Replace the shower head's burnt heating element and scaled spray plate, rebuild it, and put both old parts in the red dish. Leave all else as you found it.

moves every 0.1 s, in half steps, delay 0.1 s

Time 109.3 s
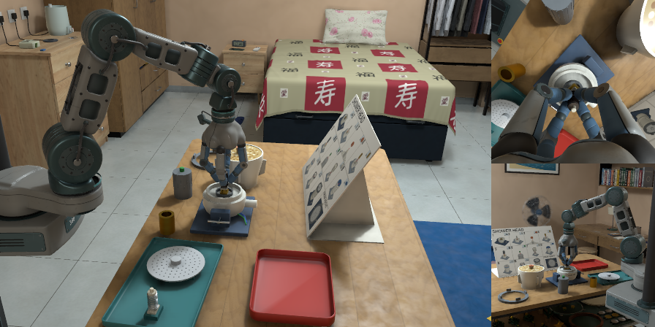C524 R486637534500600500599500489014t500484656i517500657m500517657r484500657e427542503

R500466498
R500470498
R500478500
R500488500
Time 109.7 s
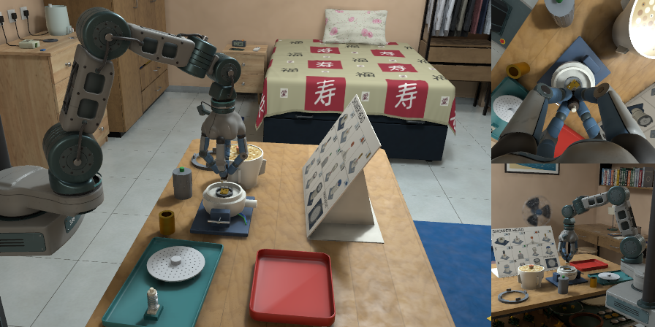C524 R486630534500600500599500489014t500484656i517500657m500517657r484500657e425541503

R500494500
hold
R500498500
hold
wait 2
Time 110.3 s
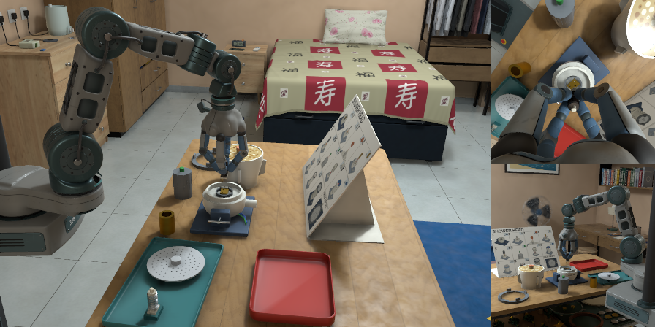C524 R486630534500600500599500489014t500484656i517500657m500517657r484500657e425541503

R504496491
R512490481
R520482462
R526476448
R535470432
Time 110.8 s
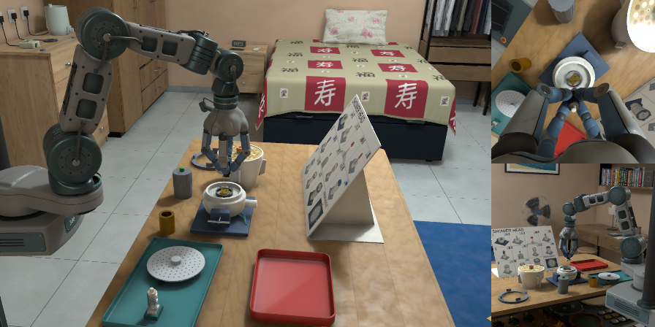C524 R489627528500600500599500489014t500484656i517500657m500517657r484500657e426541500

R542464420m500473483e517508467
R548466410t500517491i473501483m500471482r529501482
R549472406t500519489i470501480m500468479r532501479
R549484408t500521487i467501477m500465475r535501475
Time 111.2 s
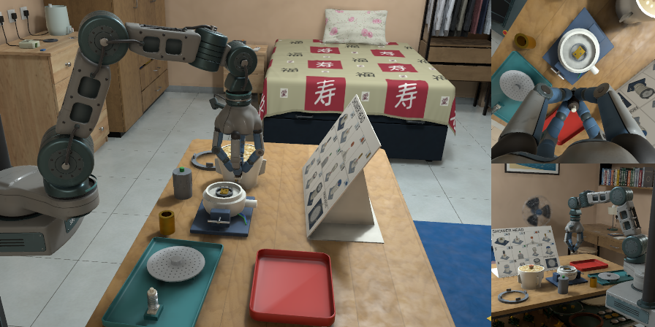C524 R498620511500600501599500489014t500484656i517500657m500517657r484500657e430542493

R549494406t500522486i465501475m500464473r537501473
R550500403
R549504406r537501474
R543518422
